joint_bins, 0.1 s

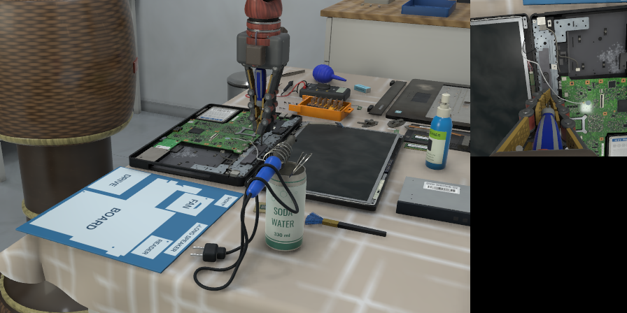R joints 37 33 38 81 0 27 79, 495 -349 70, 0 0 -100, -90 44 0, 11. Torso joints 265. Base. Camera 416 -1443 457, 2 92 -39, 100 -2 1

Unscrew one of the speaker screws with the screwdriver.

127 129 127 127 125 129 116 3 128 128 128 128
